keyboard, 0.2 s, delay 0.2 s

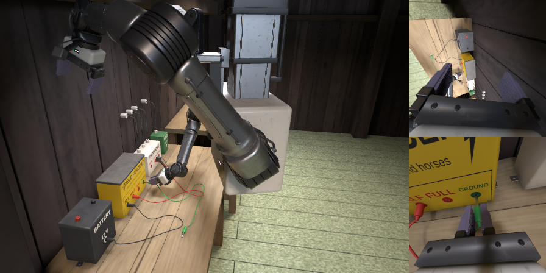R -283 823 1332, -86 48 16, 18 0 98, 15. L -345 152 765, -40 91 13, -84 -42 34, 94. Base. Camera 887, 0 39 92, 100 0 0

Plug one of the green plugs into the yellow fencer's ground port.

R> a1 x15
